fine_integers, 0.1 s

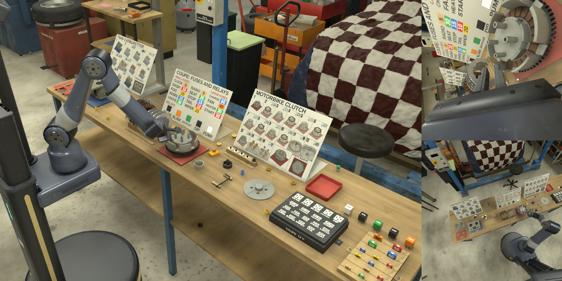R 481 -194 126, 71 43 -55, -23 -59 -77, 15. Base. Camera -509 -1438 1099, 60 59 -55, 70 -72 0
48118,-19446,12570,-21575,7007,-7976,1455,0,0,0

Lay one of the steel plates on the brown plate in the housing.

48847,-17459,13350,-23198,6253,-7421,1455,-1,-2,1
